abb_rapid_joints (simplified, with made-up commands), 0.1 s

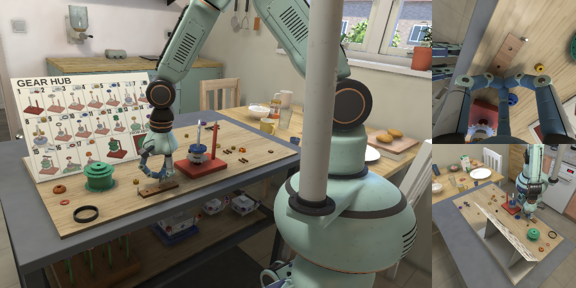R joints -39 30 118 -13 25 54, 312 277 39, 1 1 -100, 100 -6 1, 0, tips 0 -8 132, 7 4 132, -6 3 132. Torso joints 264. Base. Camera -295 715 466, 62 -68 -39, -71 -70 8
MoveAbsJ [-39.2,30.0,118.1,-13.0,25.3,54.1], v10, fine, tool0;
g_MoveTo 0.0;
Set_thumb [0.0,-8.4,131.6];
Set_index [7.5,4.3,132.2];
Set_middle [-5.6,2.5,132.3];
Set_torso [263.5];
Set_base [0.0,0.0,0.0];

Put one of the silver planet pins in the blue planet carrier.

MoveAbsJ [-37.4,25.4,119.9,-11.3,27.8,51.2], v200, fine, tool0;
Set_thumb [0.0,-0.7,125.8];
Set_index [-5.5,-2.7,122.1];
Set_middle [7.2,-4.0,122.1];
Set_base [-0.1,0.0,0.0];
